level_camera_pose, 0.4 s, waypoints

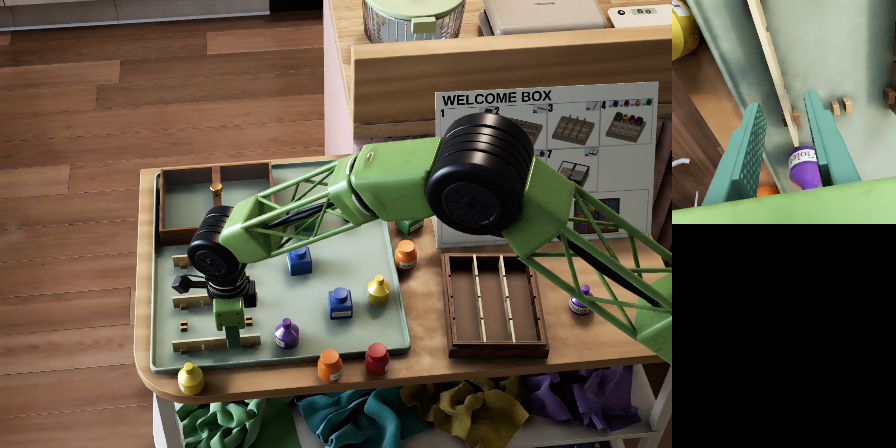R -177 1402 1070, 1 100 0, -10 0 100, 34. Base. Camera 1436, 0 72 69, 100 0 0
R456851517501600500490500600034 B500500500

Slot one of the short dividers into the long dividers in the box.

R448857517500600500489500599034
